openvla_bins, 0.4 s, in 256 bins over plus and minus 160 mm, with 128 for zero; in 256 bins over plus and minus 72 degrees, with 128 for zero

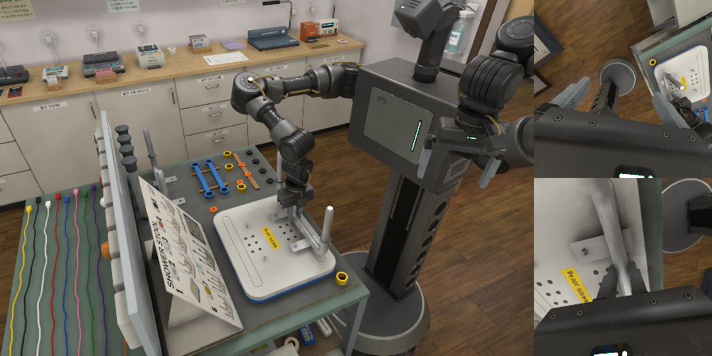R 93 129 1164, 1 79 61, 91 -25 32, 21. L 388 -4 722, 1 79 61, -96 -17 24, 110. Base. Camera 876, -1 -79 -61

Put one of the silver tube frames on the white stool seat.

128 132 131 128 128 128 0 128 128 128 128 128 128 255 128 128 128
